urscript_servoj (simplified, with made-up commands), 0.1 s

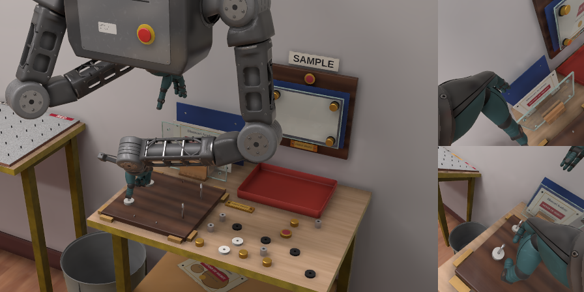R joints -5 17 -100 96 -46 -76 101, 33 79 61, -3 14 -99, 98 19 -1, 24, tips 16 20 106, 16 73 108, 6 44 74, -10 40 66. L joints -32 13 -34 142 -23 -74 22, 278 82 259, 0 1 -100, -98 18 1, 96, tips 15 12 123, 21 -106 124, 4 -106 125, -13 -107 122. Torso joints 587. Base. Camera -1231 -764 1025, 80 36 -47, 42 -91 1
right: servoj([-0.0875, 0.3036, -1.7389, 1.6823, -0.8012, -1.3187, 1.7565])
right: rq_move(192)
right: set_thumb([0.016, 0.020, 0.106])
right: set_index([0.016, 0.073, 0.108])
right: set_middle([0.006, 0.044, 0.074])
right: set_ring([-0.010, 0.040, 0.066])
left: servoj([-0.5583, 0.2216, -0.5963, 2.4705, -0.3955, -1.2936, 0.3852])
left: rq_move(0)
left: set_thumb([0.015, 0.012, 0.123])
left: set_index([0.021, -0.106, 0.124])
left: set_middle([0.004, -0.106, 0.125])
left: set_ring([-0.013, -0.107, 0.122])
set_torso([0.587])
set_base([0.000, 0.000, 0.0000])

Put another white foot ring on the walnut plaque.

right: servoj([-0.1405, 0.3937, -1.7205, 1.7654, -0.8587, -1.4280, 1.8677])
right: rq_move(189)
right: set_thumb([0.016, 0.019, 0.106])
right: set_index([0.016, 0.074, 0.108])
right: set_ring([-0.010, 0.040, 0.067])
left: servoj([-0.5588, 0.2221, -0.5961, 2.4693, -0.3961, -1.2923, 0.3858])
